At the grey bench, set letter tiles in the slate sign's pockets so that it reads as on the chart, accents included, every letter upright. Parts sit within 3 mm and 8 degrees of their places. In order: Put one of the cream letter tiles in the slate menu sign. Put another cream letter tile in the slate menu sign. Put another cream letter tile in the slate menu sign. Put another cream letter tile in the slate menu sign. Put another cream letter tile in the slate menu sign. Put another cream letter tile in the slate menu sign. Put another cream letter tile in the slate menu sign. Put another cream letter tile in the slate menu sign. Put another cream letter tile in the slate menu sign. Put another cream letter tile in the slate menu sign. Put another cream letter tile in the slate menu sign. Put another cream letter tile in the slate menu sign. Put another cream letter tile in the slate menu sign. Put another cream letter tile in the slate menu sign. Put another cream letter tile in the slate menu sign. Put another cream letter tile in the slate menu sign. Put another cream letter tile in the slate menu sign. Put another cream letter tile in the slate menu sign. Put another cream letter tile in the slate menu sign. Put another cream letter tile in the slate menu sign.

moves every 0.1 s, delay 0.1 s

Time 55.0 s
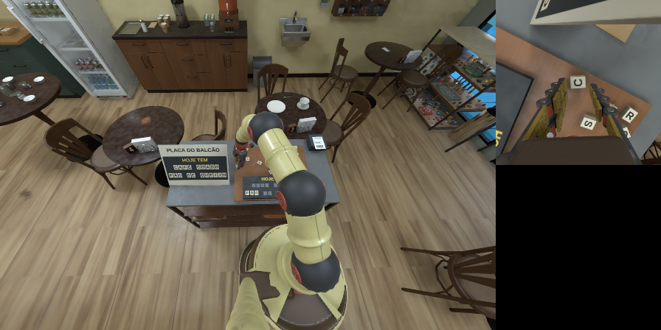C560 R483751396489599500450495586039e512599334 E498559

R500514499500501499500
R501517498
R501512499501500500488
R501506499
R501501499
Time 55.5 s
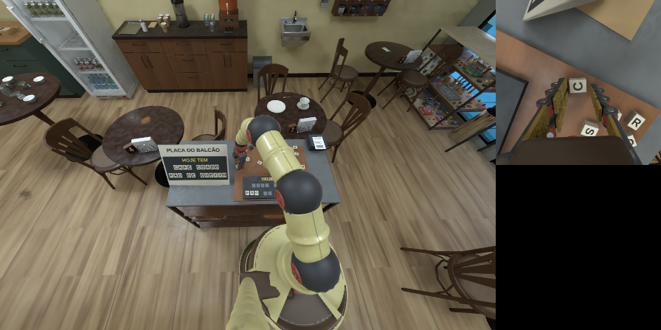C561 R483758395490599500450495587039e511604335 E498559

hold
hold
hold
hold
hold
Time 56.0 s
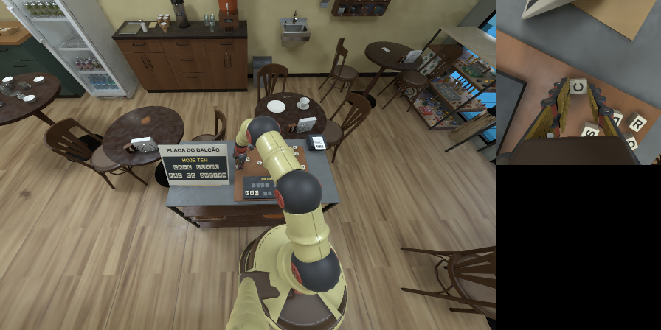C560 R483759396489599500450495587030e511605336 E498559

R501496499500500500496
R501486499
R502477498500502500500
R504478495499509500500
R506486492497518499500
R508491488496530498500
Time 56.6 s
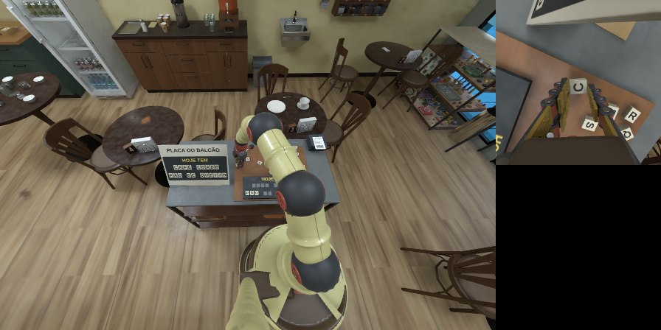C561 R483752395490599501455495589030e512599333 E498559

R510493485495541498500
R512494482495547497500
R513494481495550497500
R513495480496552496500
R513495480496552496500
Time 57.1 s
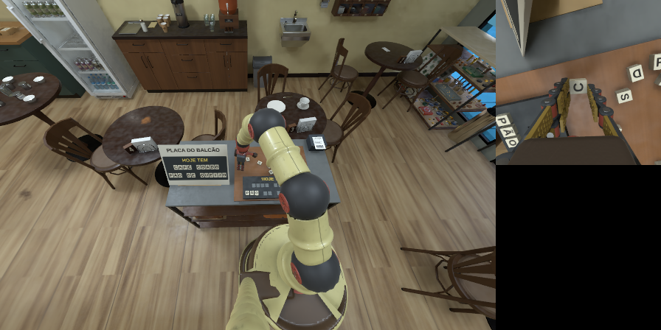C560 R488749387493600499527503596030e513593331 E498559

R513496480497552496500
R513496480497552496500
R513497480498553496500
R513497481499553496500
R513498481499552496500
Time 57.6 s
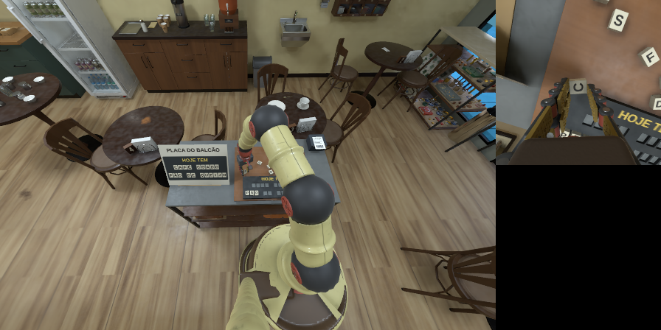C560 R494748377499600497595502532030e513588328 E498559

R513498480499552495500
R513499480500552495500
R513500480501552495500
R513500480501552495500
R513500481502552495500
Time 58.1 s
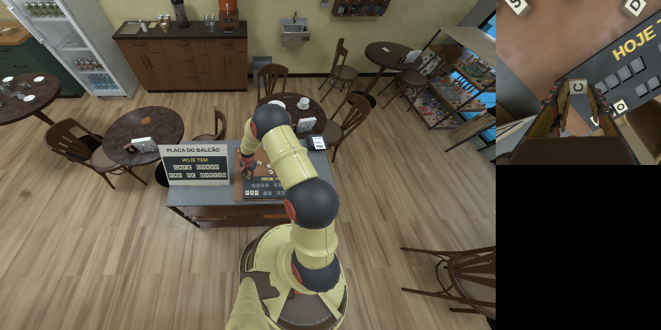C560 R501748367504600495580494441030e514585325 E498559

R512501482502549495500
R511502484502543495500
R509504487502533496500
R506505491502522497500
R503503495501511499500
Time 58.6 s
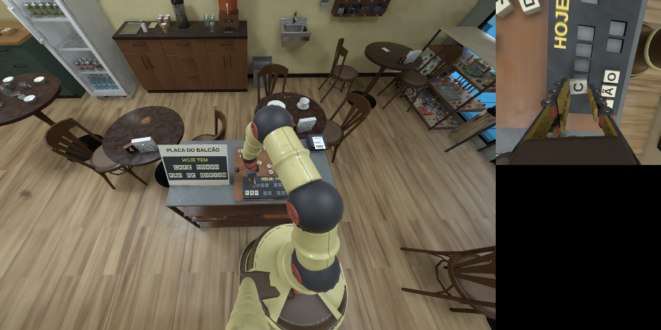C560 R506750359509599493511492401030e514585324 E498559

hold
R501498499500501500500
hold
hold
R501503499
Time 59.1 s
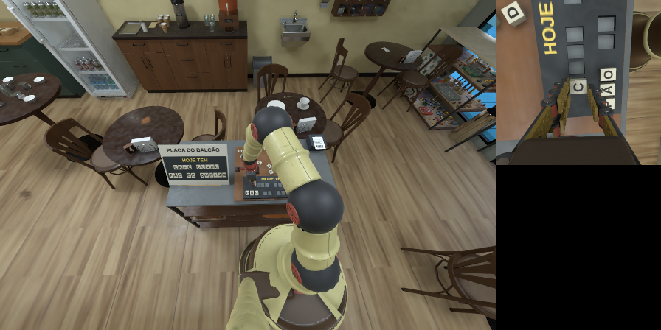C560 R507751358510599493501493400030e514585324 E498559

R500507499
R500509499
R501508500
hold
R501501499
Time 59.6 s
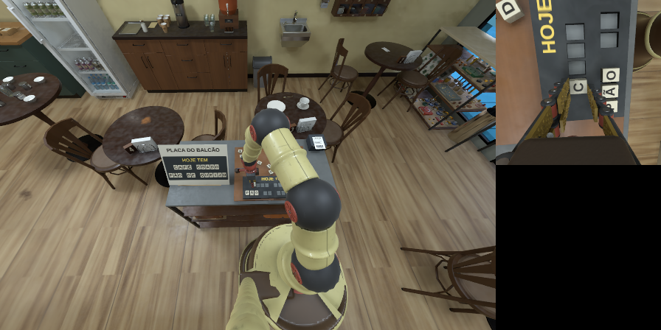C560 R507755358510599493501493400030e513589325 E498559

hold
hold
R501498499500500500510
R501498499500500500506
hold
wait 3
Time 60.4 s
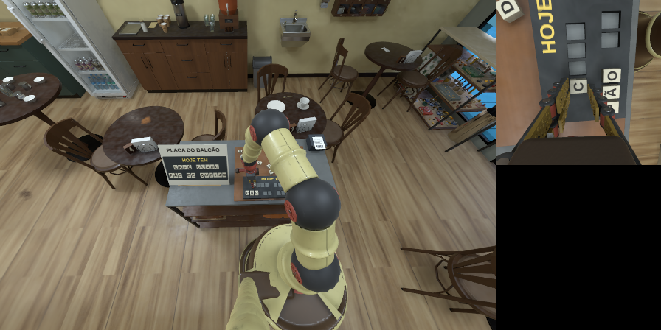C560 R507755358510599493501493400035e513589325 E498559

R501497498
R501489498
R502482500
R509482508500496501500
R519488515500491501503
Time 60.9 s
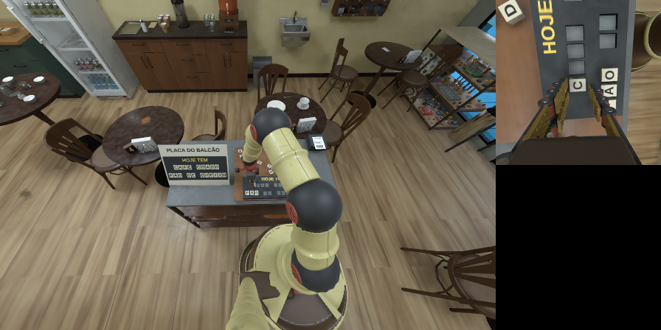C560 R507752358510599493501493400036e514586324 E498559

R530492526499485502500
R538494534499480502500
R544496540499477503500
R546496542500476503500
R547496542500475502500
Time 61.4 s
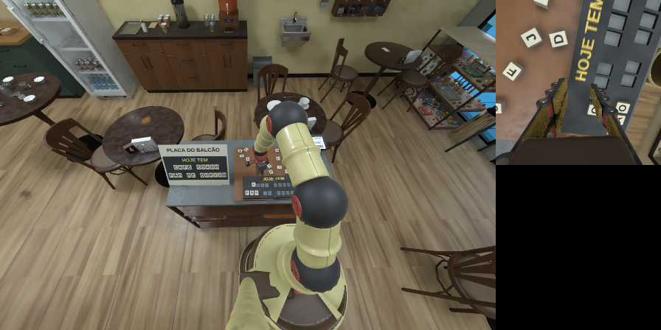C560 R523748373507600494530492405039e527586329 E498559

R547496542500475502500
R547497542500475502500
R547498542500475502500
R548499542501474502500
R548499543501474502500
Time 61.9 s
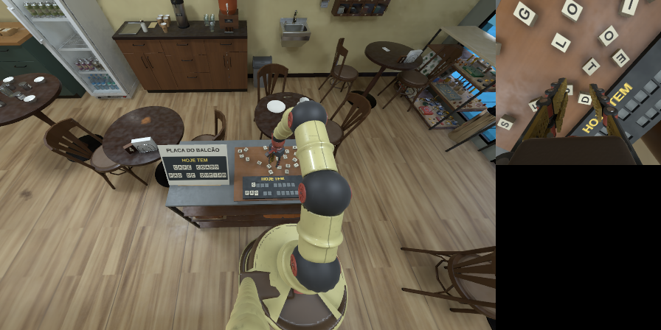C560 R547748395504600495569494428039e544592337 E498559

R547500542501475501500
R547500542502475501500
R547501542502475502500
R546501542502475502500
R543503538502477501500
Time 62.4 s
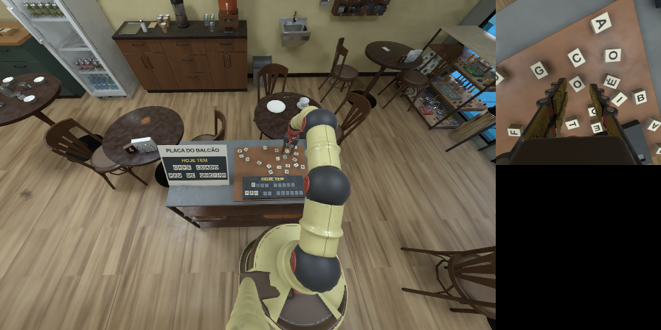C561 R572748418500600497594499467039e559606343 E498559

R538504534502479501500
R528505525502484500500
R518505517502489500500
R508502507
hold
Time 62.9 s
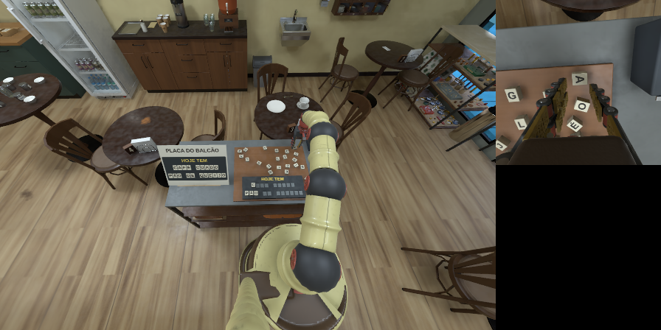C561 R590752433498600498600502500039e568626347 E498559

R498497498501500499500
hold
R499500499
R499506499500500499500
R498512498501500498500
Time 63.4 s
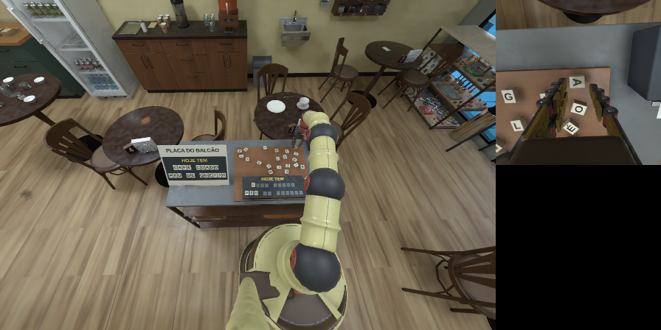C561 R591752435499600500600501501039e569627348 E498559

R497515498
R498512498501500499488
R499506498
hold
R499498498
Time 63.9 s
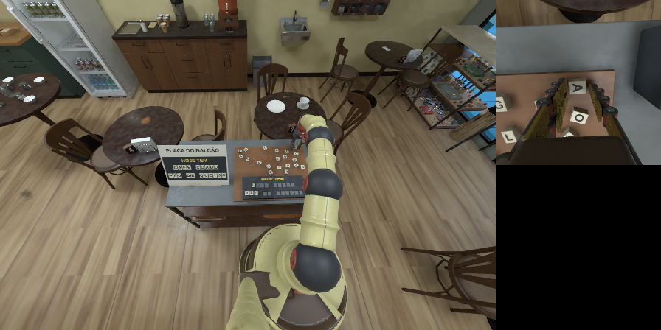C561 R590759434501600500600499501039e568631348 E498559

hold
hold
R499496499
R499486498500500500496
R498477497500499500500
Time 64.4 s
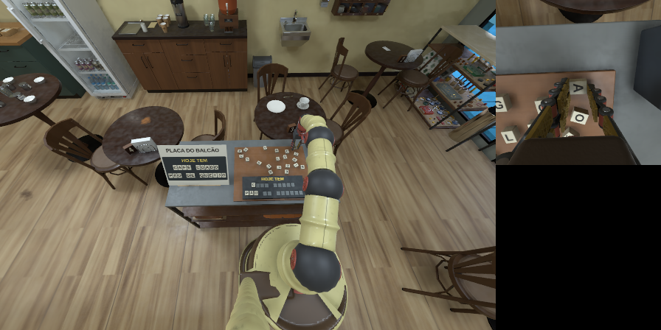C561 R590758434501600500600499502029e568631348 E498559

R492476490500495500500
R483484480499490500500
R471490469499483500500
R463492460499478500500
R457492453499474500500
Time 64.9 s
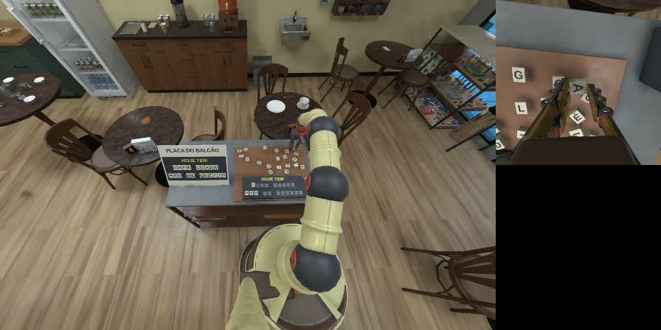C561 R581750425501600501598499520029e565616345 E498559

R454493450499473500500
R453494450499472500500
R454496450498472501500
R455496450498472501500
R455497450499472501500
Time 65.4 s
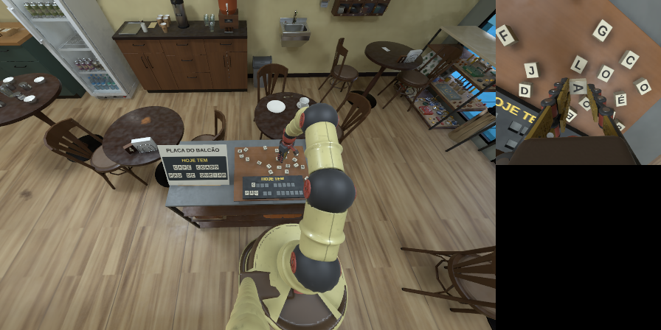C560 R557748400501600500576499565029e553595338 E498559

R454498449499471501500
R454499449499471500500
R454500450499472500500
R455500450499473501500
R459501453499474501500
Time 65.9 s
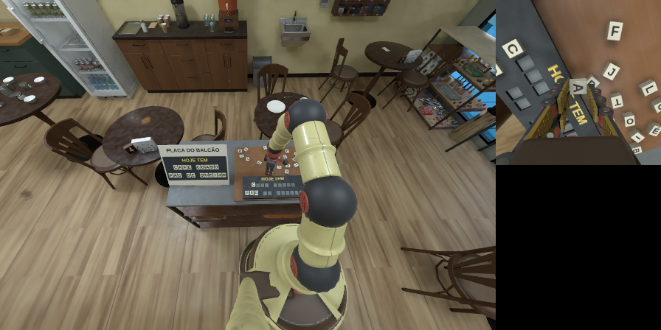C560 R533748375501600500532499595029e537584330 E498559

R464503458499477501500
R472505469499482501500
R481505479499488501500
R492503489499494501500
R499501496
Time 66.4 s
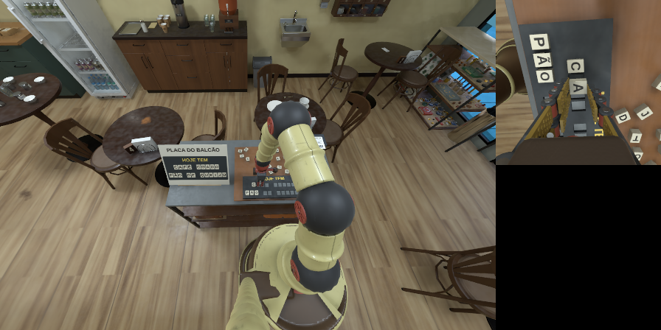C560 R517750358501600499499501600029e525582324 E498559

hold
hold
R500503499
R500508499
R501511499
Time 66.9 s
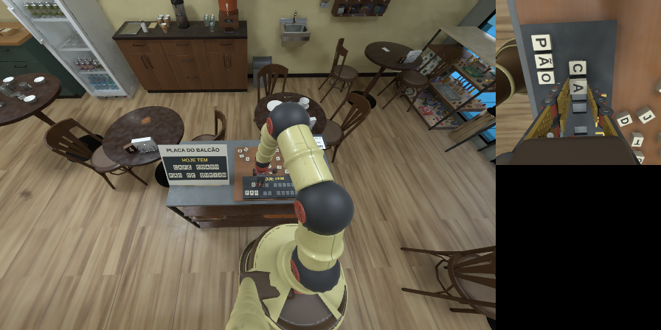C560 R517752358500600499499501600029e524583325 E498559

R501509500
R501505499
hold
hold
hold
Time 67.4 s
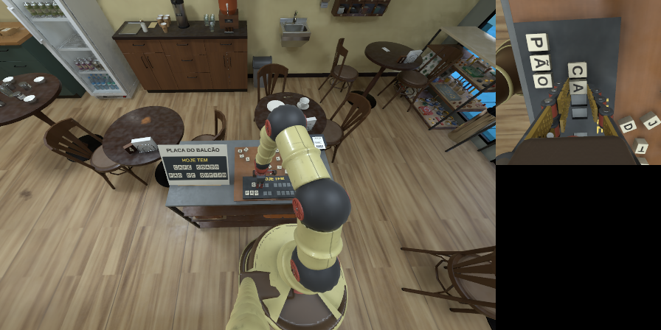C560 R517756358500600499499501600029e524586326 E498559

hold
R501499500500500500510
R501498499500500500506
R501498499
hold
hold
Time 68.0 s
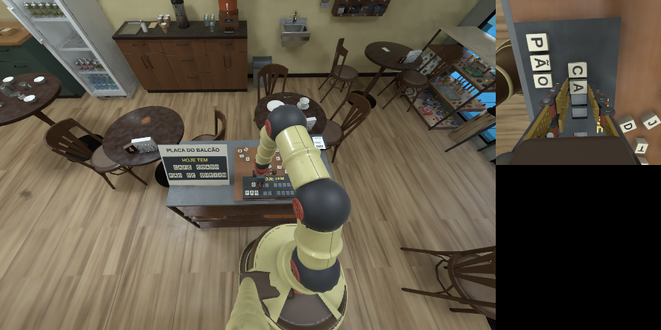C560 R517756358500600499499501600035e524586326 E498559

hold
R501493499
R501485499
R502480505500496500500
R503482515500490500500
R503487530500481500504
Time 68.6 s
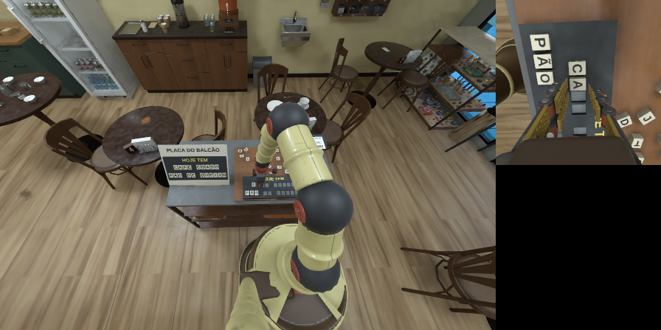C560 R517751359500600499497501600036e525583325 E498559

R504493544500472500500
R505496554500465500500
R505498559500462500500
R505499558500462500500
R505501554501464500500
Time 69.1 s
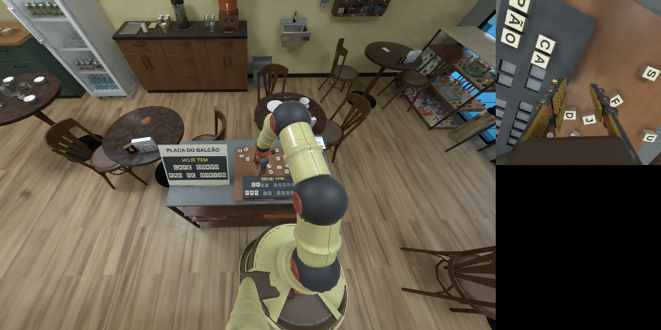C560 R519748383500600499447501585040e528587331 E498559

R504504543501470501500
R503507531501478501500
R502507518502487500500
R501503506
R501499500501499500500
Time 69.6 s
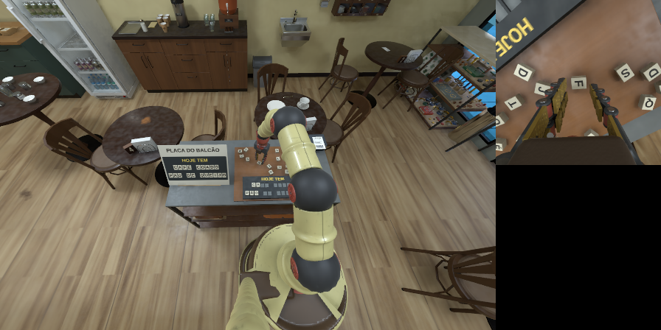C561 R521751403500600498414501551040e530599338 E498559

hold
R501498499
hold
R501502499
R501509499501501500500
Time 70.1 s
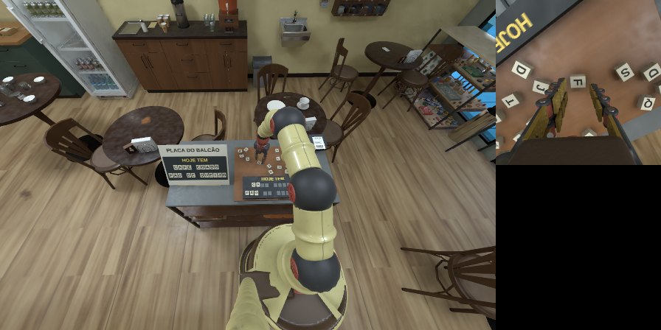C560 R521751404500600499413500550040e530599339 E498559

R501514498
R501515498
R501510499501500501487
R501503500
hold
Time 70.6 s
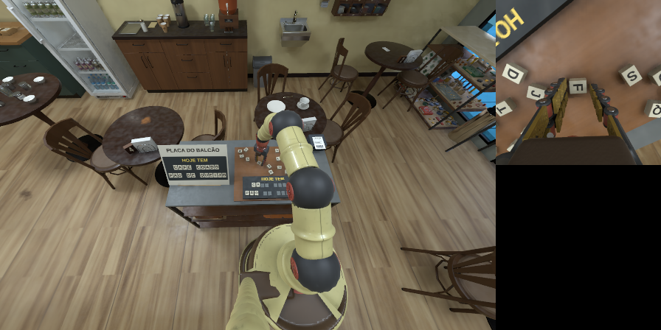C561 R521758403500600500414500551040e530604340 E498559

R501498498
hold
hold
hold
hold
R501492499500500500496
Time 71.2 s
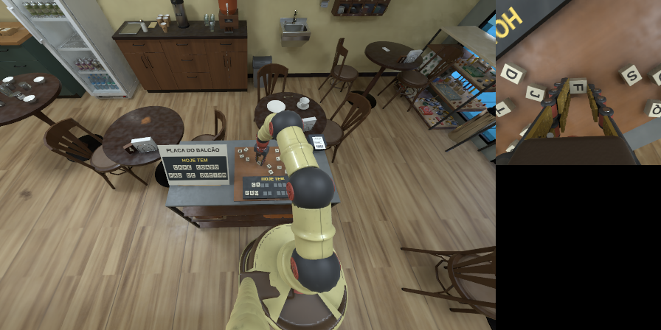C561 R521758404499600500414499551029e530604341 E498559

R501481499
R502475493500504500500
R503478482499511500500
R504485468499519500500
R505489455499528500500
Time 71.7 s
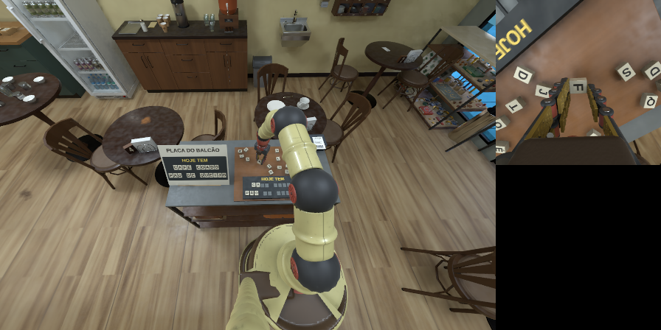C561 R521751400499600500418499557030e530596337 E498559

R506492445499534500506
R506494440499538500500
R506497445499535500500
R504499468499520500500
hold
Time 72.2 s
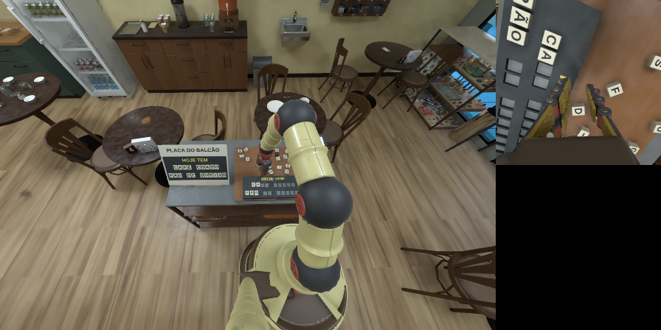C560 R523747374500600501464499593026e530583328 E498559

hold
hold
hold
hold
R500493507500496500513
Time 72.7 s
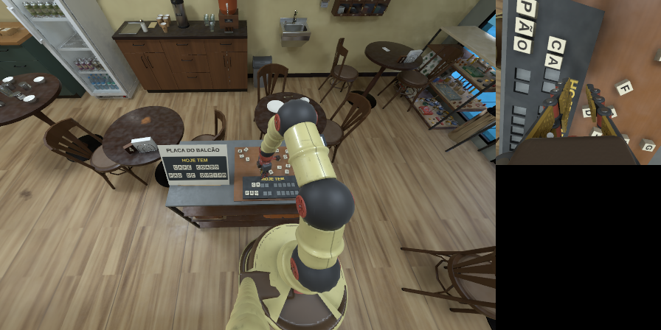C561 R523748371500600499469500595026e530583327 E498559

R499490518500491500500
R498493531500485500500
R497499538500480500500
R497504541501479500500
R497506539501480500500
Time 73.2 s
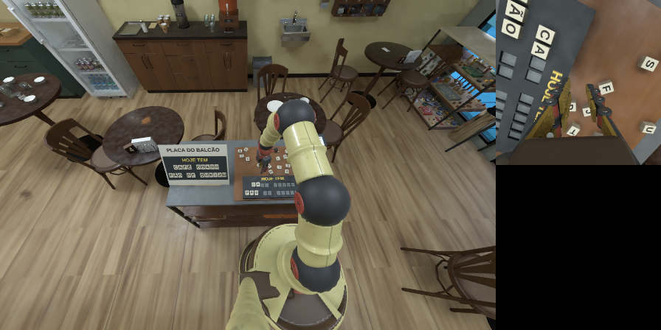C560 R522746384500600499450501587028e530586331 E498559

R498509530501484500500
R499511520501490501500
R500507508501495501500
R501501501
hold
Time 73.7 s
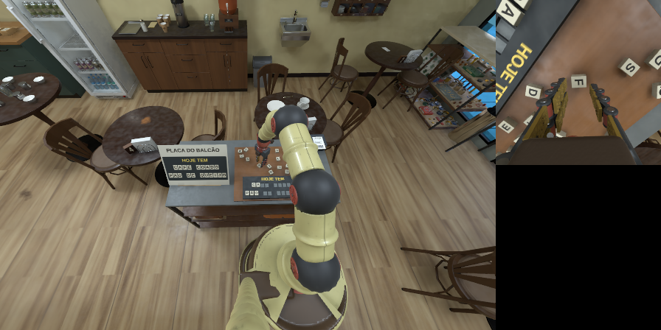C561 R521751397499600499430500572039e530596336 E498559

hold
hold
hold
R500499500
hold
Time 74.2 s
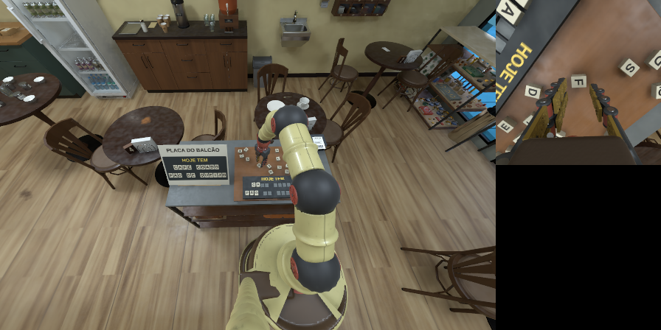C560 R521751398499600500430500572039e530596337 E498559

hold
hold
R501506499
R502513499500501500500
R502517499
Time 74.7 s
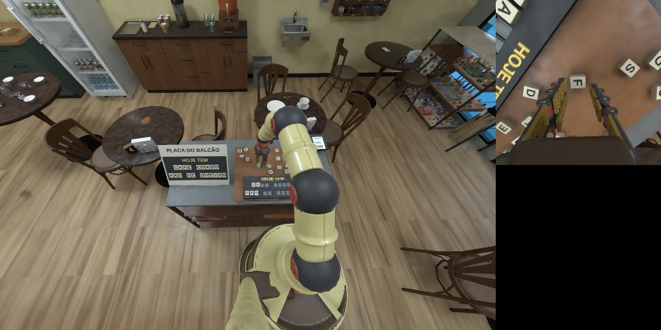C560 R521753398499600500430500572039e530597337 E498559

R501513499500500500487
R500507499
R501501498
hold
hold
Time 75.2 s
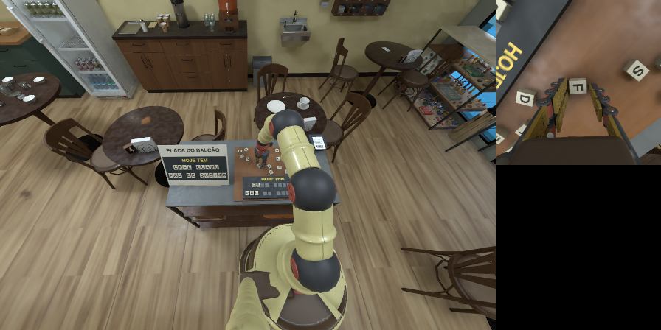C561 R521758398500600499431500572039e530602339 E498559

hold
hold
hold
R501497499
R501487499
R501477497500501500500
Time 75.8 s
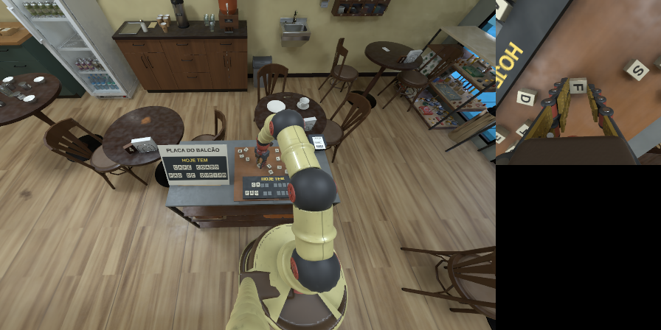C561 R521758398500600499431500572029e530601339 E498559

R502475489500505500500
R503481478500511500500
R504487466500518500500
R505490457500523500500
R506494449499526500500
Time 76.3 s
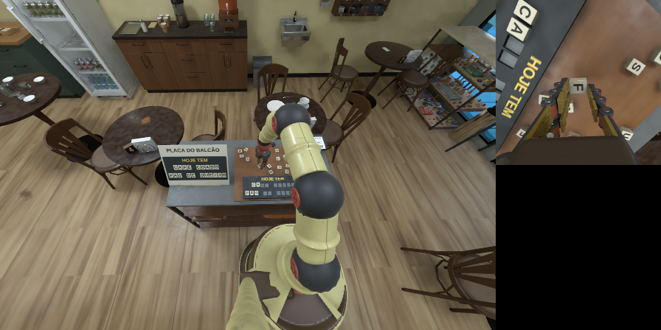C561 R522749390500600500443500582029e530590333 E498559

R506496447499528500500
R506499449499527500500
R506502454499524500500
R504506465499518501500
R503508477499513501500
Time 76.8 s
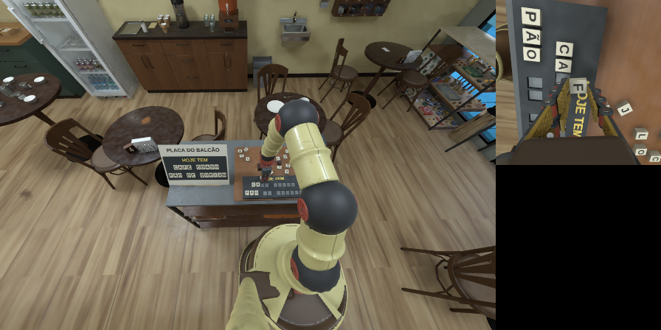C560 R524748364500600500487500599029e530581325 E498559

R502505489
hold
R501498498500500500500
R501498498
hold
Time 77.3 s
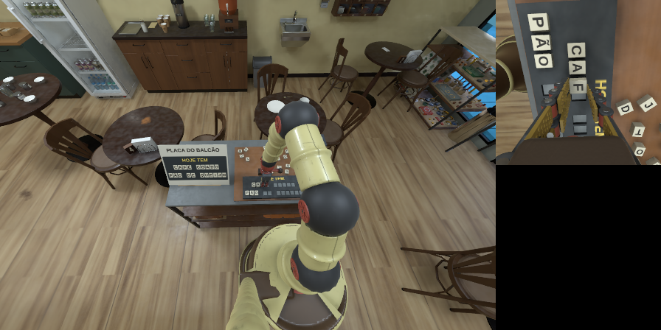C560 R524751358499600499499501600029e530582324 E498559

hold
hold
R501503500
R501507500
R501510499
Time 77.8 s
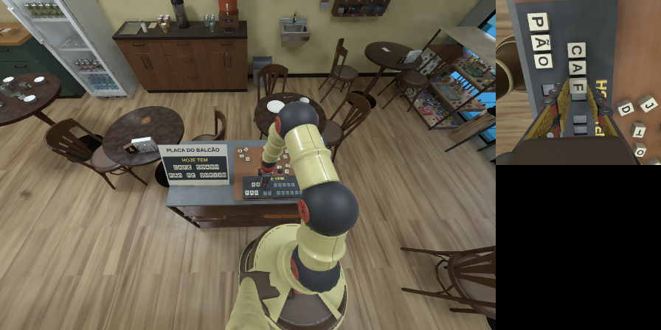C560 R524752358499600499499501600029e530583325 E498559

R501509499
R501505499
hold
hold
hold
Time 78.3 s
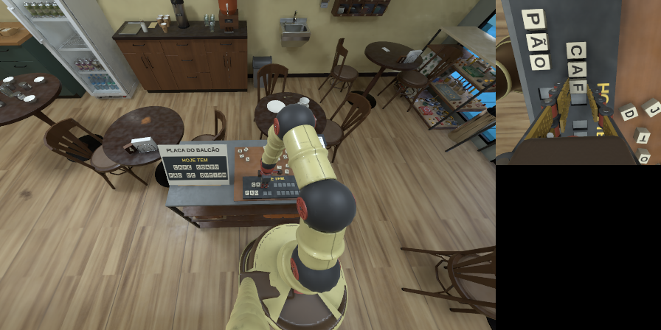C560 R524755358499600500499500600029e530586326 E498559

R501499499500500500510
R500499499500500500506
hold
hold
hold
hold
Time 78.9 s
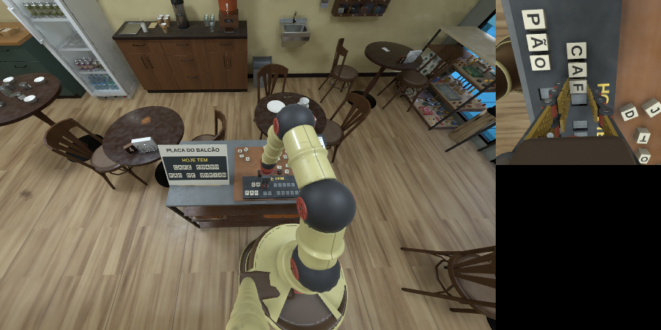C560 R524755358500600500499500600031e529586327 E498559

hold
hold
R502493499
R502484499
R505480503500504500500
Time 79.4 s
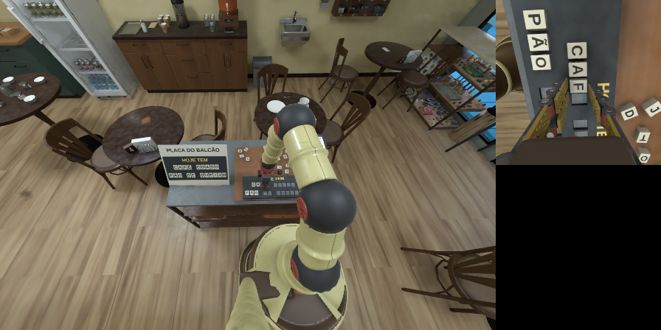C560 R525754358500600499499501600036e530585326 E498559

R512484509500512500500
R523490517500524500504
R534493527500535500500
R541495533500542500500
R544496536500546500500
